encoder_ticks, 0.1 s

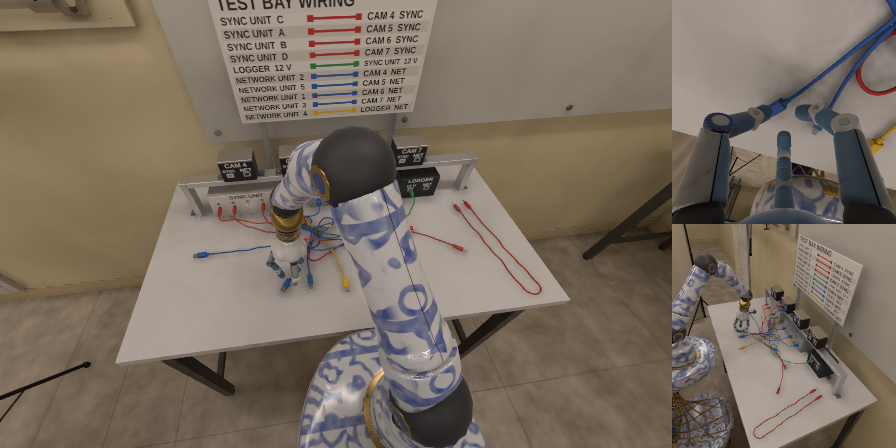R joints -22 34 3 108 11 45 122, 417 213 841, -18 9 -98, -26 -97 -4, 32, tips 0 -24 147, 20 12 147, -21 12 147. Torso joints 504. Base. Head -8 50. Camera 16 141 1524, 64 -9 -77, -14 -99 0
1793,2438,2087,3280,2168,2563,3436,32,0,-24,147,20,12,147,-21,12,147,504,0,0,2048,1957,2616

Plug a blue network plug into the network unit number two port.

1785,2446,2076,3306,2197,2514,3490,32,0,-23,147,20,12,146,-20,12,147,504,0,0,2048,1957,2616
